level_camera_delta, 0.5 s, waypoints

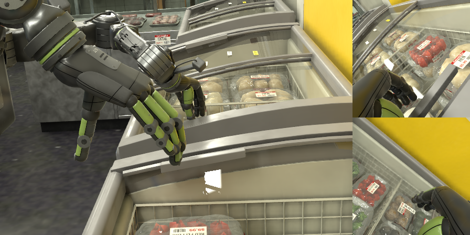R -77 247 578, 0 100 0, 100 0 -7, 96, tips 15 -12 123, 21 106 124, 4 106 125, -13 107 122, -28 104 102. L 20 455 1264, 19 98 5, -39 13 -91, 32, tips 15 -24 124, 21 -70 125, 4 -71 125, -12 -71 122, -27 -73 109. Camera 758, -2 34 94, 100 7 0

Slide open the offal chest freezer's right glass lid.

R500500500500500500500 L500506500500500500496t500497500i500504500m500504500r500505500l500505500
